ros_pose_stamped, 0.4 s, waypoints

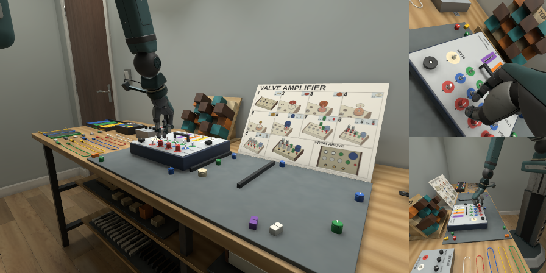R 562 -91 102, -20 4 -98, 96 -20 -21, 3, tips 16 34 124, 16 61 125, 6 44 74. Base. Camera -104 -406 266, 94 23 -23, 24 -97 -1
pose: {position: {x: 0.5617, y: -0.0910, z: 0.1024}, orientation: {x: -0.773, y: -0.626, z: 0.066, w: 0.082}}
gripper: {position: 0.0033}
thumb: {thumb_x: 0.0156, thumb_y: 0.0342, thumb_z: 0.1243}
index: {index_x: 0.0156, index_y: 0.0614, index_z: 0.1252}
middle: {middle_x: 0.0061, middle_y: 0.0436, middle_z: 0.0741}
base: {forward: 0.0000, left: 0.0000, turn_left: 0.000}

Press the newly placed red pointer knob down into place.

pose: {position: {x: 0.5637, y: -0.0823, z: 0.1004}, orientation: {x: -0.772, y: -0.635, z: -0.020, w: -0.020}}
gripper: {position: 0.0000}
thumb: {thumb_x: 0.0149, thumb_y: 0.0404, thumb_z: 0.1243}
index: {index_x: 0.0157, index_y: 0.0553, index_z: 0.1252}
middle: {middle_x: 0.0057, middle_y: 0.0438, middle_z: 0.0733}
base: {forward: -0.0001, left: 0.0000, turn_left: 0.000}
